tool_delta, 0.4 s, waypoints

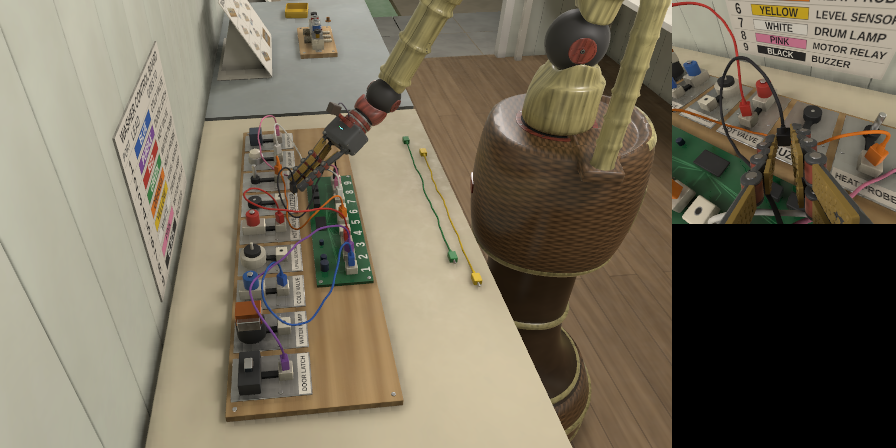R -91 727 1093, -70 54 -46, -55 -1 84, 16. Base. Camera 807, -1 62 79, 100 1 0

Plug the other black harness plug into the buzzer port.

R521520510501500501484 B500500500
